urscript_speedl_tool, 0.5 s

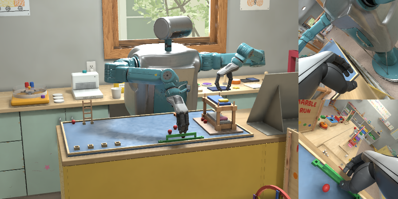R 125 528 1641, 0 100 0, 27 0 -96, 22, tips 15 28 124, 24 65 125, 6 65 125. L 387 470 2145, 0 100 0, 99 0 17, 22, tips 15 -28 124, 23 -65 125, 6 -65 125. Base. Camera 591, 0 24 97, 100 1 0

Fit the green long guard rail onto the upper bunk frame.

speedl(in_tool([0.000, 0.000, 0.042, 0.00, 0.00, 0.00]), a=5) # right
rq_move(216) # right
set_thumb([0.000, 0.011, 0.000]) # right
set_index([0.001, -0.009, 0.001]) # right
set_middle([0.000, -0.009, 0.000]) # right
speedl(in_tool([0.000, 0.000, 0.000, 0.00, 0.00, 0.00]), a=5) # left
rq_move(196) # left
set_thumb([0.000, 0.000, 0.000]) # left
set_index([0.000, 0.000, 0.000]) # left
set_middle([0.000, 0.000, 0.000]) # left
set_base([0.000, 0.000, 0.000])
